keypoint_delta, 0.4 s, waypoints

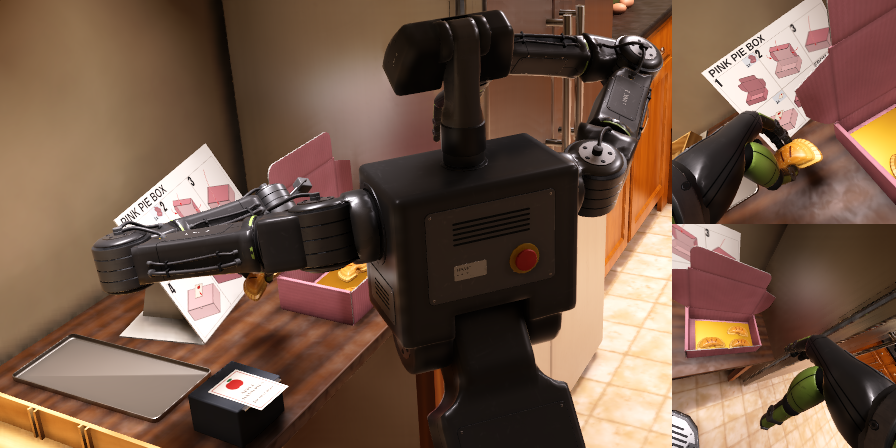R 161 633 1702, 0 100 0, -29 0 96, 96, tips 15 -12 123, 21 106 124, 4 106 125, -13 107 122, -28 104 102. L -224 840 1646, 8 98 20, 81 5 -58, 31, tips 15 -21 124, 24 -67 125, 6 -67 125, -10 -40 65, -21 -39 58. Base. Camera 992, -4 41 91, 100 9 0

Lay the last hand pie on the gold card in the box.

R502500500499500501499499501t500500500 L621527619460507485465501476t500498500i500501500m500500499r500500500l501500499 B500500500
